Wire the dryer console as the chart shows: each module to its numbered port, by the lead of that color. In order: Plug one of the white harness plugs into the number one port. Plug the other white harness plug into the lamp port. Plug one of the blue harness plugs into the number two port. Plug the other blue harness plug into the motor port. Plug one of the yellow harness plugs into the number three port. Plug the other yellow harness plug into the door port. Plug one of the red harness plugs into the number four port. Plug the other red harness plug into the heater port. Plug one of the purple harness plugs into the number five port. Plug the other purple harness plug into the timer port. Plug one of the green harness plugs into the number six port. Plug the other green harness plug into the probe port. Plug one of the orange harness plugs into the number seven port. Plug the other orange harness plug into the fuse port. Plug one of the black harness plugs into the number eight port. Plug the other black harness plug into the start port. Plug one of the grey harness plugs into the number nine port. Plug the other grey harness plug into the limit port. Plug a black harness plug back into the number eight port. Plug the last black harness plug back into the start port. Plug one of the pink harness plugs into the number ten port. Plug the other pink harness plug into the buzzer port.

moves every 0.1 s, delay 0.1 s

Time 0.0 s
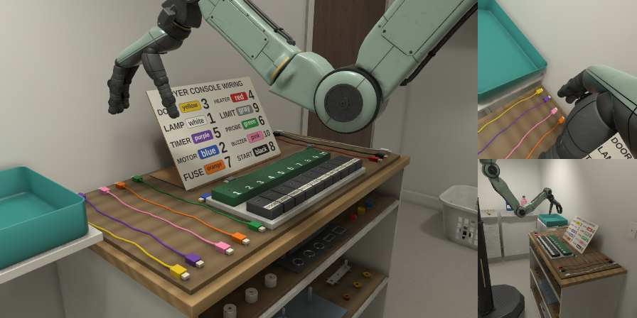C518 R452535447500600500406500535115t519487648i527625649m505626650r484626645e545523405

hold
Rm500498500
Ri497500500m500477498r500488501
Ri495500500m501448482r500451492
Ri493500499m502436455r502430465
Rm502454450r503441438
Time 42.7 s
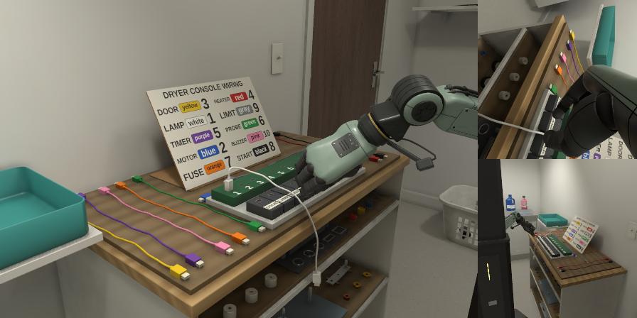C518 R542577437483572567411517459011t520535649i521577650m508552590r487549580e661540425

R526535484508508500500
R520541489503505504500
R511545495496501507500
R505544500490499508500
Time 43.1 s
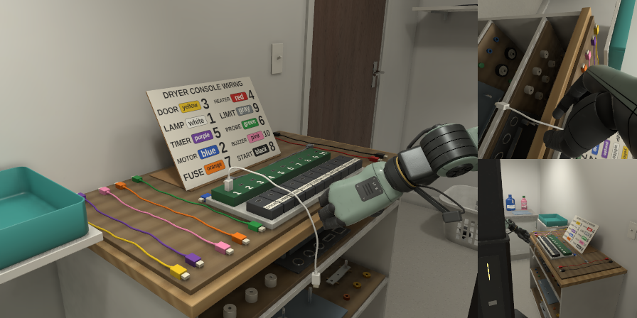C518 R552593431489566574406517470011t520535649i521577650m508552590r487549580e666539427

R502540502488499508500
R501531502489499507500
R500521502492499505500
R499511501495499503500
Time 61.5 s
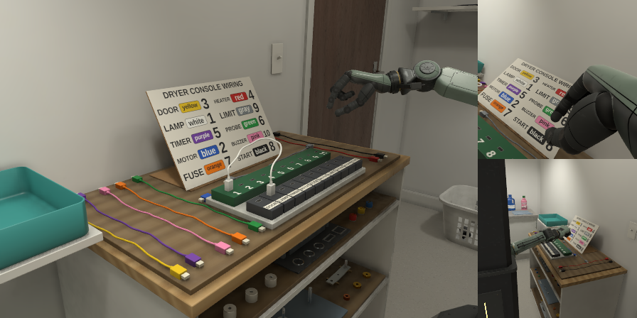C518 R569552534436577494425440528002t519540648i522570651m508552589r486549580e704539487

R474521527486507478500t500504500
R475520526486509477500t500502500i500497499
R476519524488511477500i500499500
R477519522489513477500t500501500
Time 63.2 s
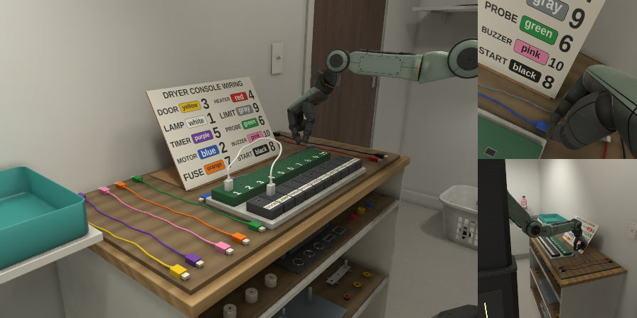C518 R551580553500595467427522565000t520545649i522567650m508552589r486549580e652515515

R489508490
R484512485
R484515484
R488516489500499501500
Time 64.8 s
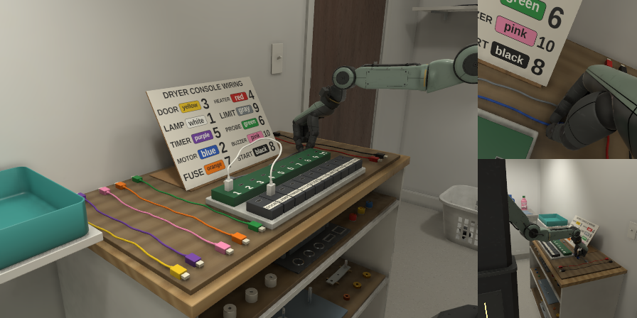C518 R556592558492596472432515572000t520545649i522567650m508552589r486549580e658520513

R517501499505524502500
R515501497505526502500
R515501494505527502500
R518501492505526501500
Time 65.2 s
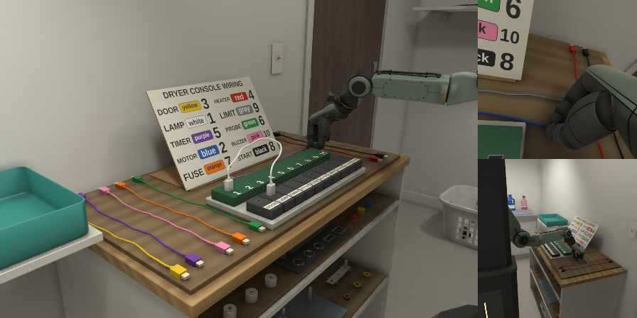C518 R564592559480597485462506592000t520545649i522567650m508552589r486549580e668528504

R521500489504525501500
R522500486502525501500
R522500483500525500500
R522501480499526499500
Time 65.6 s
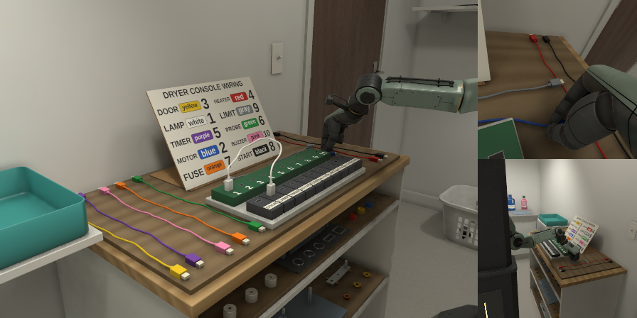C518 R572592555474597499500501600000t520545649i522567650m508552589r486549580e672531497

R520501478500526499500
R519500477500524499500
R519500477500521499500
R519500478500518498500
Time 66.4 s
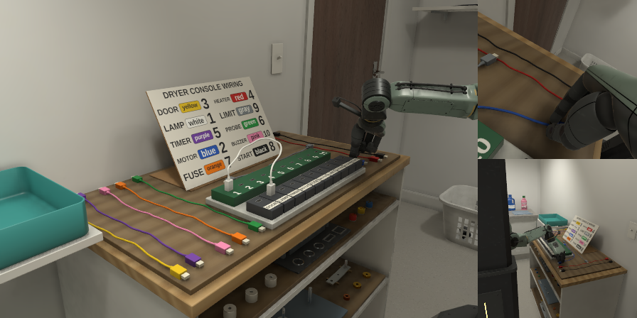C518 R591592538479597515557500582000t520545649i522567650m508552589r486549580e674533489

R520500479499506500500
R521500480500504499500
R520501481500503499500
R518502483
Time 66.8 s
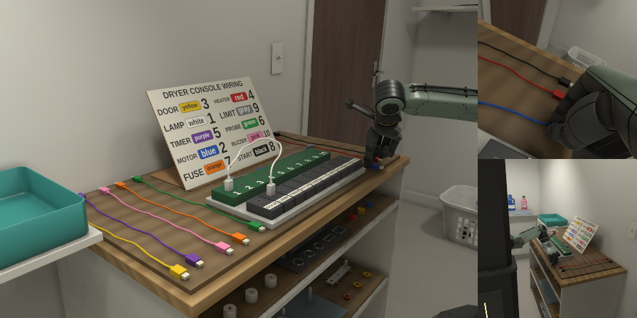C518 R600592529481597517565500576000t520545649i522567650m508552589r486549580e680535486

R516503485
R513504488
R510504491
R507503494
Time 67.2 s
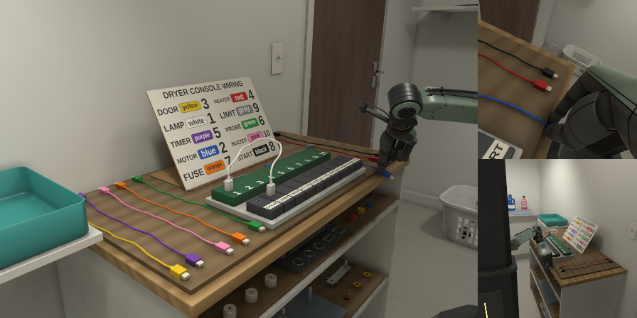C518 R607593522481597517566500575000t520545649i522567650m508552589r486549580e687537484

R505503496
hold
hold
hold
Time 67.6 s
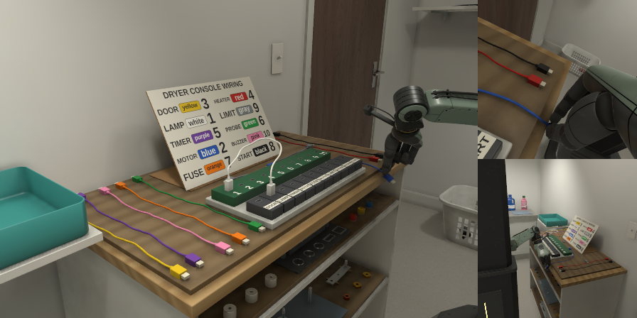C518 R610594520481597517566500575000t520545649i522567650m508552589r486549580e689537484

hold
R500497500500500501500t500496500i500504500
R500493500500500502500t500493500i499507500
R501488500500499503500t500490500i499510500
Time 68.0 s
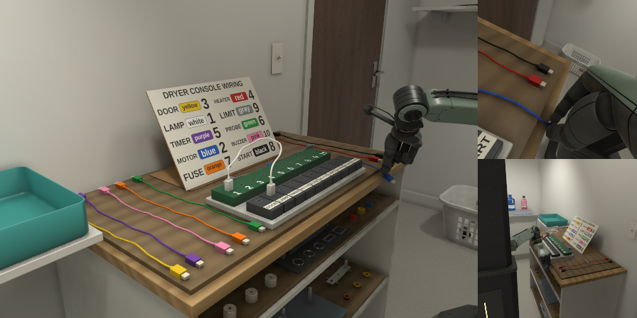C518 R609594520481597517566500575000t520544649i522568650m508552589r486549580e689537484

R501485500499498504500t500490500i499510500
R501484501495495502500i499507500
R500486502491490499500
R499490503488484495500
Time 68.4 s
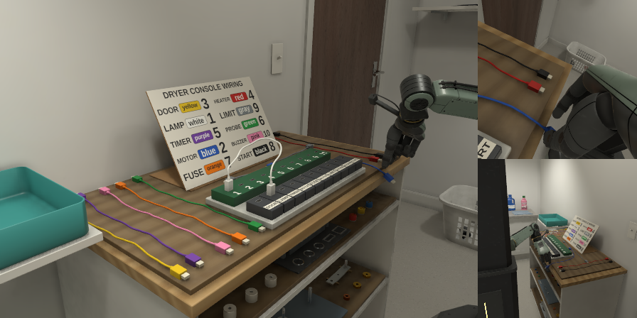C518 R610588520476596512563506578014t520533649i521579650m508552589r486549580e693538484

R498495504485479492500
R497498504484475491500
R497499504484473492500
R498499504485472493500
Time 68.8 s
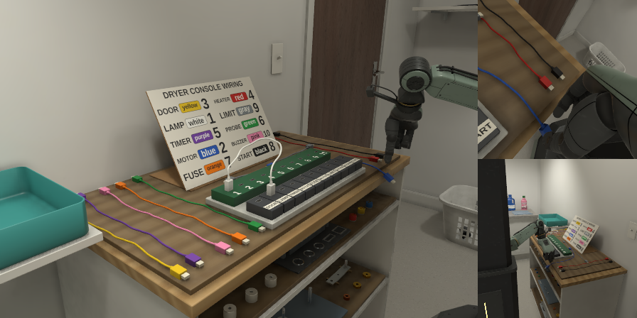C518 R609585521487598485538519591015t520532648i521580650m508552589r486549580e693538486

R498499503485471494500
R498500502486470496500
R497500502487469498500
R497500502488469499500
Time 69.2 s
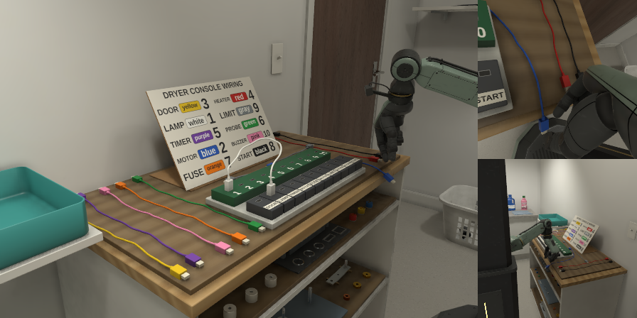C518 R609585521508592462499538592015t520532648i521580650m508552589r486549580e690537490

R497499501489469500500
R498499500490468501500
R498500500491468503500
R498500500491469505500
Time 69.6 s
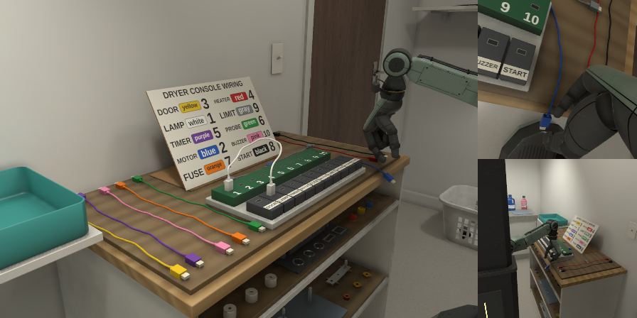C518 R609584521530584456458553573015t520532648i521580650m508552589r486549580e686536494

R498499500491468506500
R499499499493468507500
R500499498493469508500
R500498499494469510500
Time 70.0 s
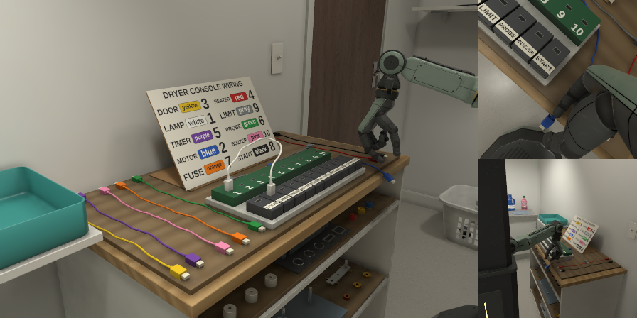C518 R608584521543582463425556537015t520532648i521580650m508552589r486549580e684535497

R500498499495469512500
R501498498495470513500
R501499498496470513500
R502499499497471515500
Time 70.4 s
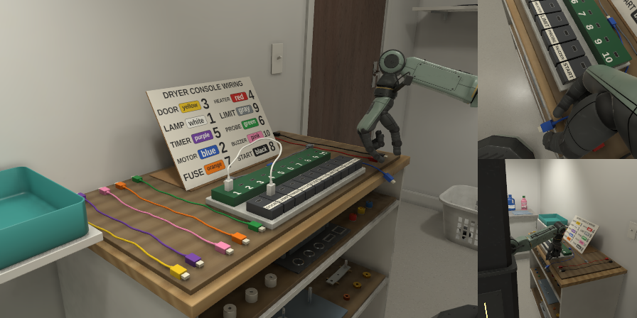C518 R608583521543587478410542492015t520532648i521580650m508552589r486549580e685535499

R502498499497471516500
R503498499498472517500
R503499499499473518500
R503502499500476517500
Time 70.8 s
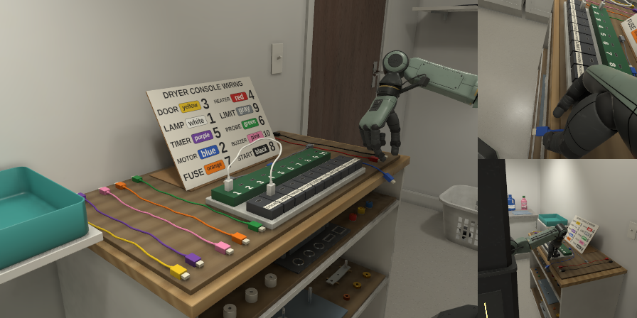C518 R609583521528596491415520451015t520532648i521580650m508552589r486549580e687536499

R502505500499481515500
R502508500498486510500
R501510500498491505500
R500509500
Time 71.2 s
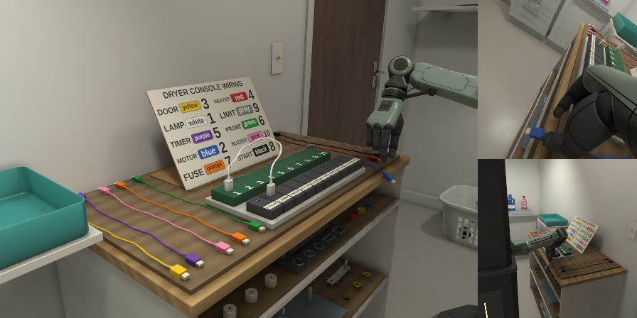C518 R609585521508600495432501427015t520532648i521580650m508552589r486549580e690536499

R500507500499499499500
R500504500
hold
hold
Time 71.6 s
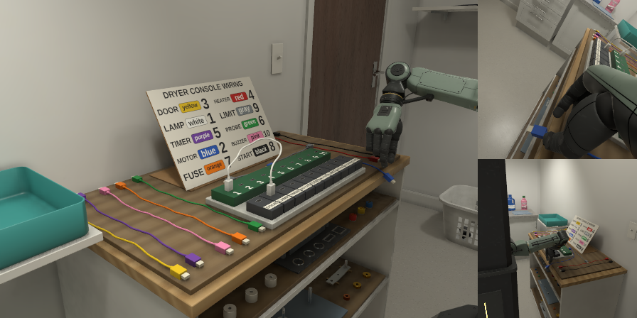C518 R609588521507600494435500424015t520532648i521580650m508552589r486549580e689536500

R501503500497500497500
R502506500494500494500
R502510501490500491500
R503513501488500489500
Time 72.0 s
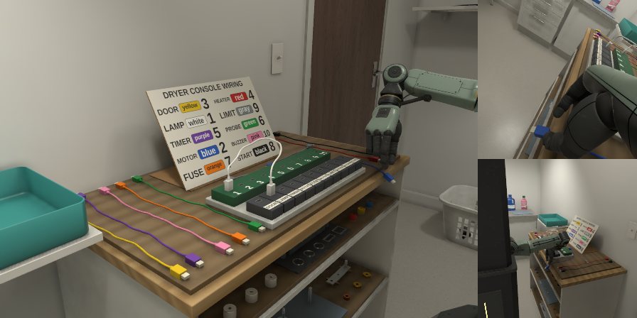C518 R609589521512599489435499424015t520532648i521580650m508552589r486549580e687535501

R502514500491500491500
R500513500495500495500
R499511501
R498509501
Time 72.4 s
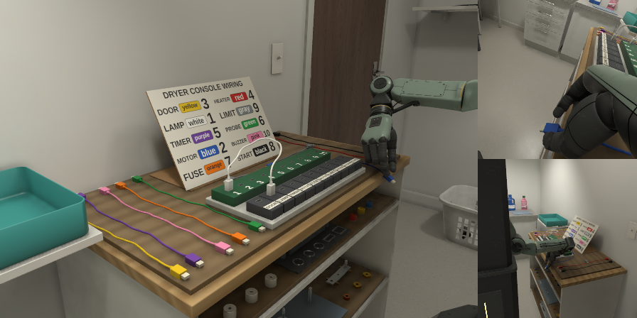C518 R610595520524594476434497425015t520532648i521580650m508552589r486549580e680532508

R497505502
R498503502
R499501502
hold
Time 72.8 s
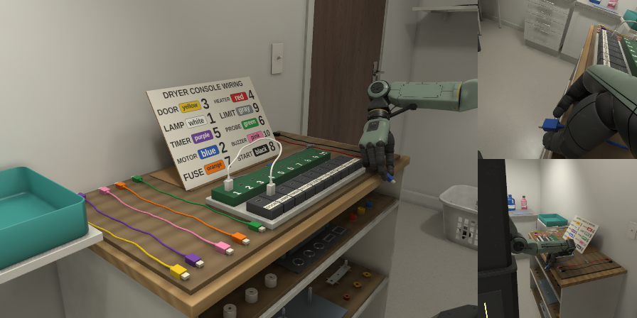C518 R609598521524594476434497425015t520532648i521580650m508552589r486549580e678531509

hold
hold
Rt499504500i500497500
Rt499505500i500495500
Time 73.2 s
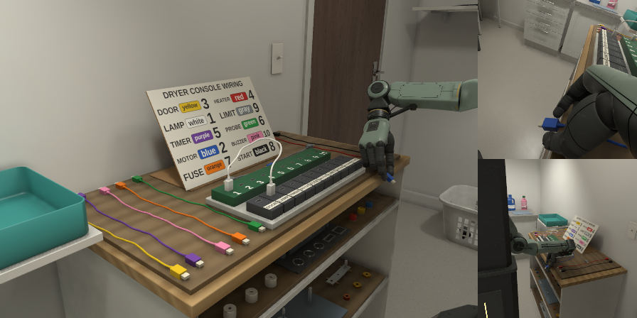C518 R609598521524594476434497425015t520532648i521580650m508552589r486549580e678531509

Rt499505500
Rt500504500i501495500
Rt500504500i501495500
Rt500504500i501495500
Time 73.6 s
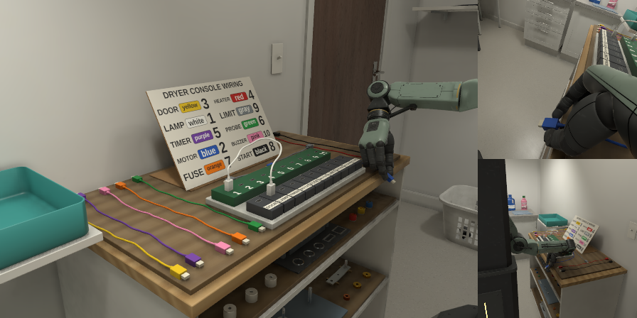C518 R609598521524594476434497425008t520537649i521575650m508552589r486549580e678531509

Rt499500500i500499500
Rt501511496i502488496m500500499r500500499
Rt502524491i504477490m500500496r500500496
Rt504533486i506469485
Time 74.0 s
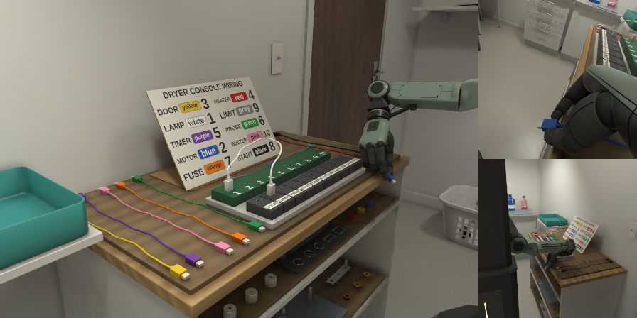C518 R609598521524594476434497425004t520539649i522572650m508552589r486549579e678531509

Ri505470486m500500496r500500496
Rm500500496r500500497
Rm500500496r500500497
Rm500500496r500501497
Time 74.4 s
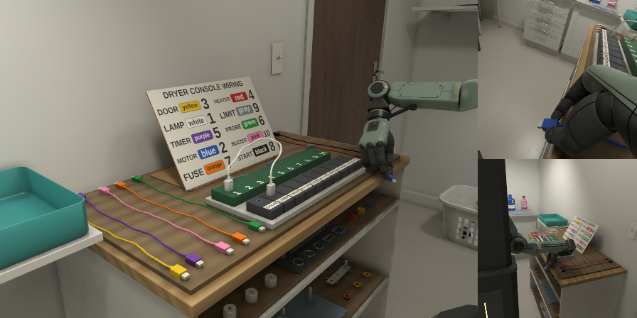C518 R610598521524594476434497425002t520541648i521571649m508552584r486549574e678531509

Rt503528489i505473488m500500496r500501497
R499498500t502521493i503479492m500500496r500501497
R500493500501499502500t501514496i502486496m500500497r500501497
R502486498502499504500t501513496i502487496m500500497r500501497
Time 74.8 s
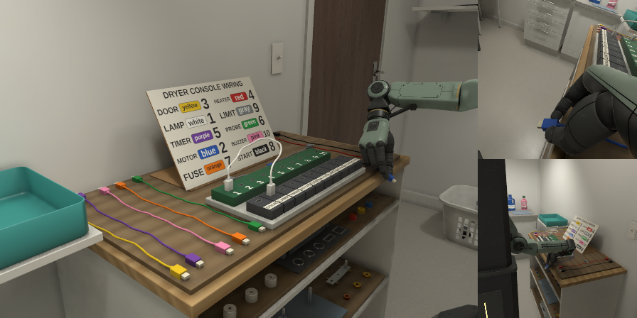C518 R609598521524594476434497425002t520540648i521571650m508553579r486550571e678531509

R504480496503499506500t502517495i503483494m500501498
R507474495503500508500t502516495i502485494r500501498
R509470493503504510500t503519494i503481493m500501499r500501499
R509467492502508511500t503524491i504477490
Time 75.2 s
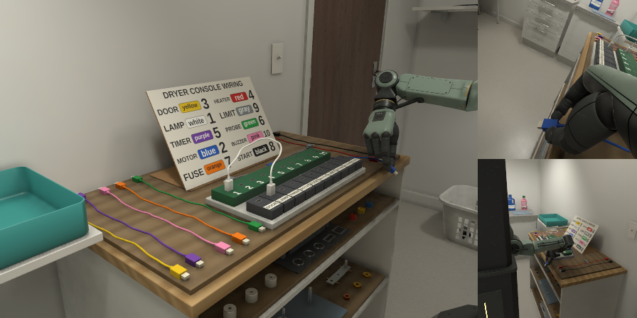C518 R610589520515597480435495424003t519540648i521571650m508553576r486551567e685534504

R509464492500513511500t504527490i505474489
R509461493497518512500t504530488i505471487
R508457494494522513500t505532487i506470486
R508452493491524514500
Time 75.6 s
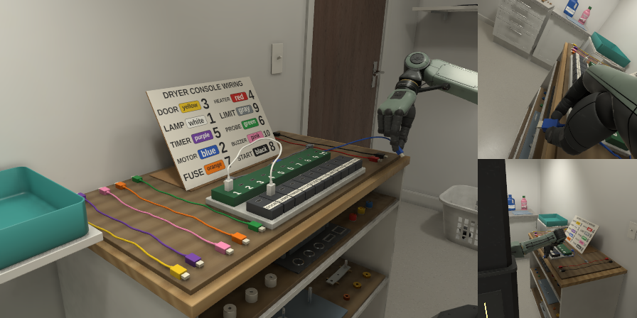C518 R613573517494598480424483438003t519540648i522571650m508554575r486552567e699538494

R508448493488524514500t505531487
R508447493486524513500
R507447493483523513500
R507446493480521514500
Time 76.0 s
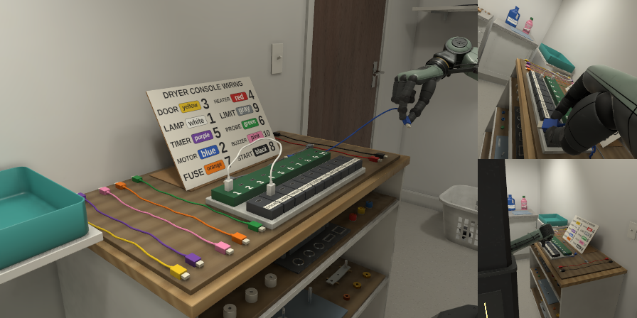C518 R616551514466590473413459473003t519541648i521571650m508554575r486552567e713539481

R508446493478519514500
R508446493476517514500
R507446493475514514500
R506446493474512515500
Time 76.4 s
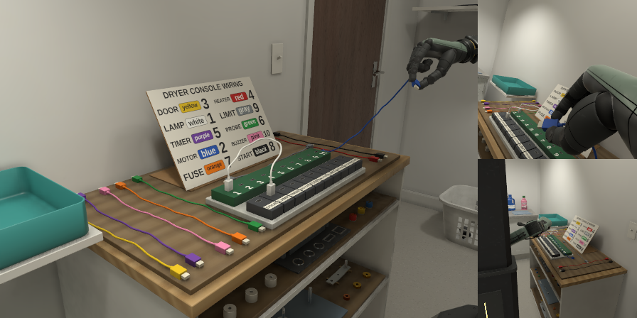C518 R618526510440570461421440514002t519541648i521571650m508554575r486552567e721538468

R506446494472509515500
R506447494472505515500
R504451493474502514500
R503458492478500513500
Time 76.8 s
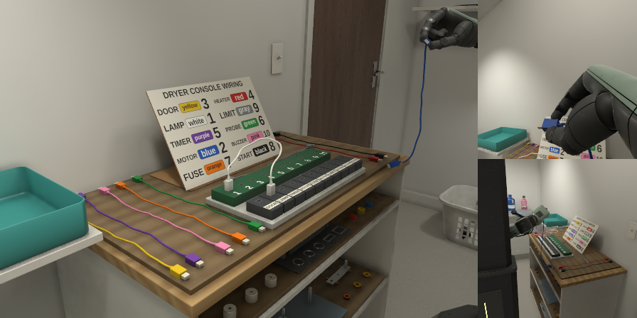C518 R620500507423537448438438548003t519541648i521571650m508554575r486552567e726535459

R501474490487500509500
R498492487498500504500
R495512484511501499500t506528489i505473488
R493526483520502495500t505520493i504480493m500501499
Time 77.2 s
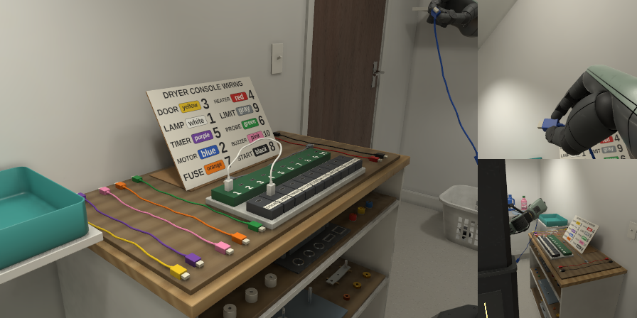C518 R621488502419517443446441560002t519541648i521571650m508554575r486552567e731534457

R493530485523501493500t504513496i502487496r500501499
R494526487522500494500t503517495i501484494r500501500
R496519491516500496500t503520493i502480492m500500501
R498511495510499497500t503524491i504476490r500499501
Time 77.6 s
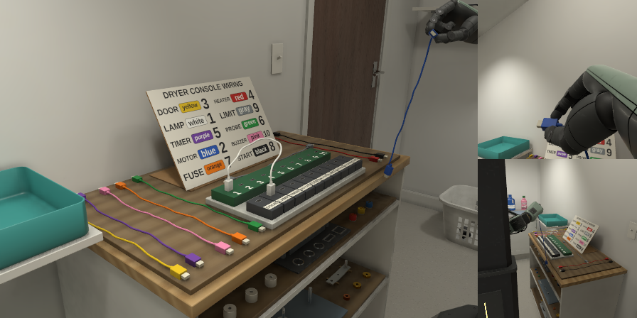C518 R618501495421540454441429540004t521540648i522572650m508555574r486552566e737532457

R499505497505499498500t503522492i504479492
Rt502514496i502486496
Ri501487496
Ri501486495
